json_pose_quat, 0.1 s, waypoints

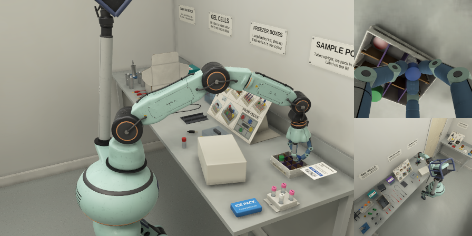R 625 -227 58, 12 -3 -99, 1 -100 3, 18, tips 0 -17 146, 15 9 146, -14 8 146. Base. Camera -263 -1127 813, 33 84 -43, 93 -38 -4
{"arm": {"position": [0.625, -0.227, 0.058], "rotation": [0.016, 0.998, 0.008, 0.058], "gripper": 0.018, "thumb": [0.000, -0.017, 0.146], "index": [0.015, 0.009, 0.146], "middle": [-0.014, 0.008, 0.146]}, "base": [0.000, 0.000, 0.000]}

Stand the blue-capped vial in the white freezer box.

{"arm": {"position": [0.625, -0.227, 0.055], "gripper": 0.003, "thumb": [0.000, -0.009, 0.143], "index": [0.006, 0.003, 0.142], "middle": [-0.006, 0.002, 0.142]}}
